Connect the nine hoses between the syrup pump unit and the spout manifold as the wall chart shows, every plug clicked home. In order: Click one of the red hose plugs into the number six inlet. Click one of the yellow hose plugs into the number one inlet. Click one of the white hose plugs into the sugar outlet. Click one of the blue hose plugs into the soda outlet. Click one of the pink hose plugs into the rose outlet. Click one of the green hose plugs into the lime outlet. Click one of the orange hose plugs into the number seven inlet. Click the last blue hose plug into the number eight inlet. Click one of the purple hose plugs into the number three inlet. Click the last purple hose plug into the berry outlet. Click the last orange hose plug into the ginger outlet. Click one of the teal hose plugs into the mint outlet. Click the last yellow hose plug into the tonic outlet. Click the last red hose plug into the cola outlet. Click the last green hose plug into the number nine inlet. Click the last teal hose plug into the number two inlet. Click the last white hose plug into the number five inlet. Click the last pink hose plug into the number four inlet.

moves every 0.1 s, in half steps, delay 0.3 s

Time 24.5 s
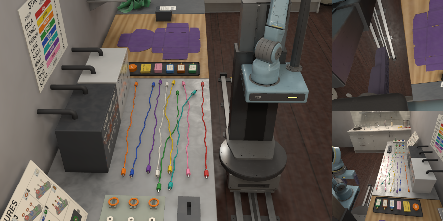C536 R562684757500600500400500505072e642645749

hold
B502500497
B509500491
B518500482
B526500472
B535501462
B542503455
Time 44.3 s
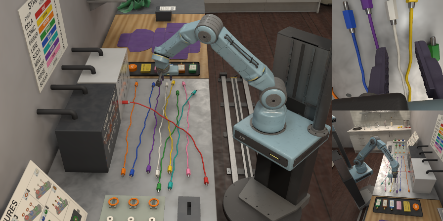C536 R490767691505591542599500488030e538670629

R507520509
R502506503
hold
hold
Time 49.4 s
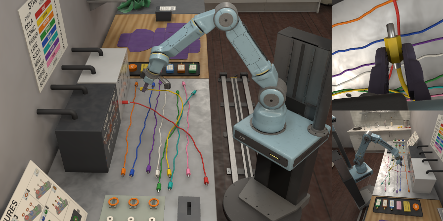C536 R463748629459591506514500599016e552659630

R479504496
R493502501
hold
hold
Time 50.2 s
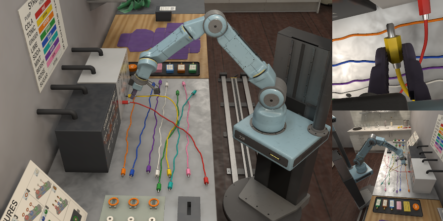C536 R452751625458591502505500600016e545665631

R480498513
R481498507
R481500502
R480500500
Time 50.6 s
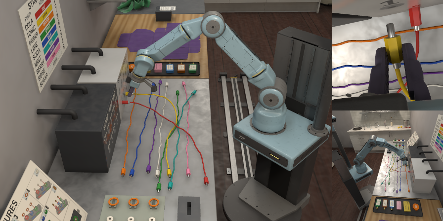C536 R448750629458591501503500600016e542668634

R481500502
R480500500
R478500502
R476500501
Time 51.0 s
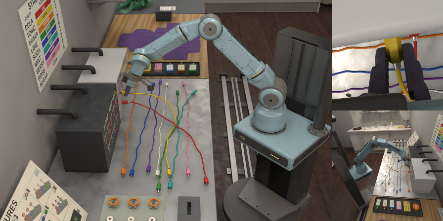C536 R444750630458591501503501600016e539670634

hold
hold
R494500499
R500500500
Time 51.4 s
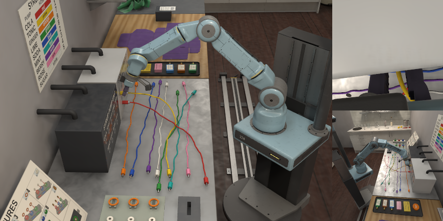C536 R442750630460591501504501600016e537672634

R503500500
hold
hold
R503500500500500500514
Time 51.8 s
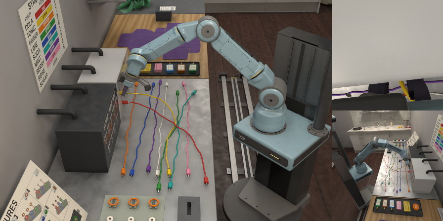C536 R442750630458591501503500600016e538671634

hold
hold
hold
R503496500
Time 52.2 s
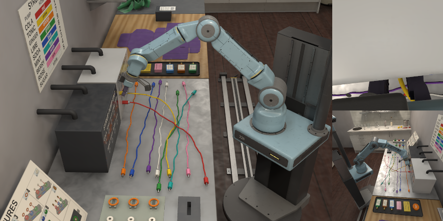C536 R442750630458591501503500600021e538671634

R508484497
R518470494500498500500
R542464493500492500500
R562468492500484500500
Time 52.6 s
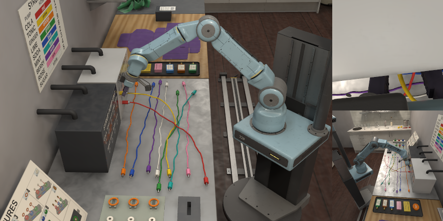C536 R443749630458591501503500600030e539670634

R565480470500476500500
R558496448499468498500
R546508432499464498500
R537514431500462500500
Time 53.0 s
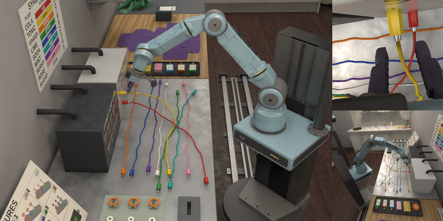C536 R453743628457590498495500600030e549662635

R533518424500462500500e503500508
R530520424500464500500e496506508
R528522425500464500500
R530522424500464500500
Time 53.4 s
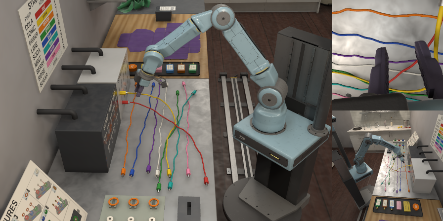C536 R463745611461591485465500594030e553659636

R530522424500464500500
R528520425500464500500
R527522426500464500500
R527522426500464500500
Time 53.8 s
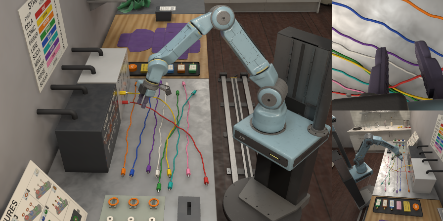C536 R469750595466591475441500581030e550661636

R528522425499464498500
R529520427499464498500
R528520428500464500500
R528520425500464500500
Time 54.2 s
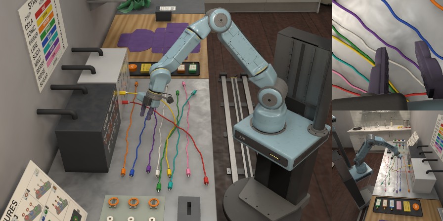C536 R474754581473591468424500565030e546665635

R528522425500464500500
R526522429500464500500
R525524428498464501500
R526528429500464500500
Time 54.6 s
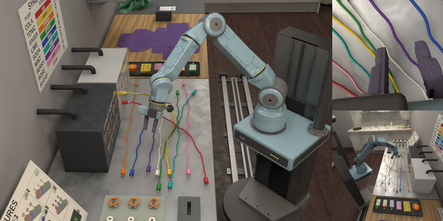C536 R481758565483591462409500542030e539669631

R525532435500466500500
R520534441500472500500
R515534458500482500500
R510532474
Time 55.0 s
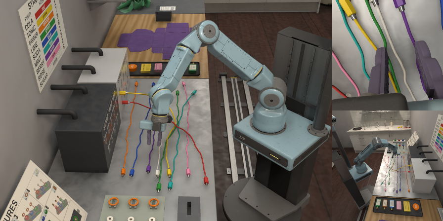C536 R487765548495591458401500512030e532677625

R504520489
hold
hold
hold
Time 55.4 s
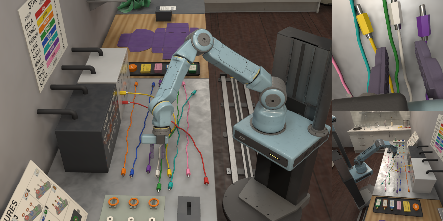C536 R489771541498591458400500504030e528681621

hold
R493504478500500500492e490514487
R486508455
R482512441503500500500
R481510439503502500500
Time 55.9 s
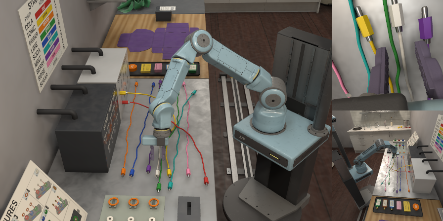C536 R488771540498591458400500504030e527682620

R480510437503502500500
R479514443503502500500
R487522460
R493532478
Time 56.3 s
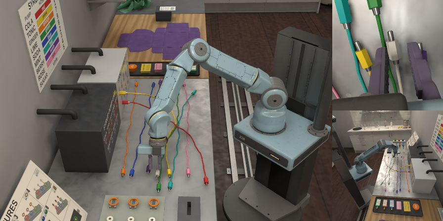C536 R484774526498591460400500505022e524688608

R499534493
R506528498
R514516499
R520506503
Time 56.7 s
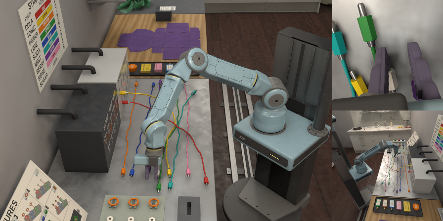C536 R482780521498592461400500506022e521693602

R521500507
R517500515
R508500524
R503500530
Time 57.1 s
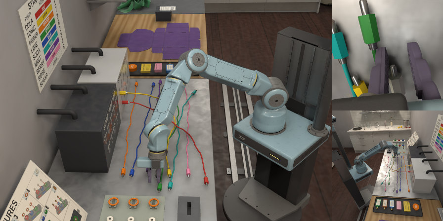C536 R486782521498592460400500506022e522692602

R500500533
R502500532
R500500530
R501500524
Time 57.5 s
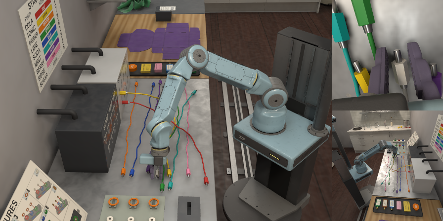C536 R487782527498592460400500506022e523690606

R501500517
hold
hold
R499500498500500500478
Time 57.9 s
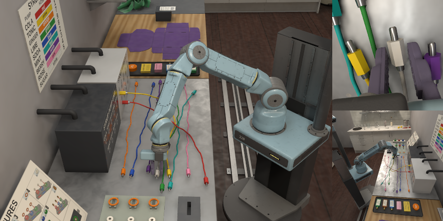C536 R487782532498592460400500506022e523688610

hold
hold
hold
hold
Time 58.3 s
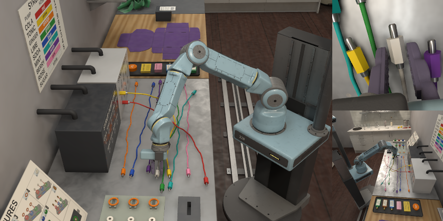C536 R487782532498592460400500506017e523688610

hold
hold
hold
R500476500500502500500
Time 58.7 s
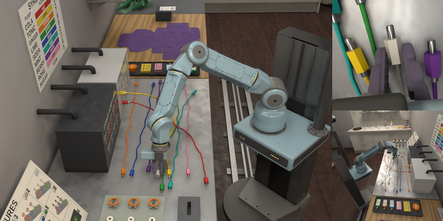C536 R487782532498592460400500506016e523688610

R500450500500506500500
R502430499500518500500
R500420497500530500500
R499414496500536500500
R498410497500538500500e551438491
R497412502500538500500e552444492
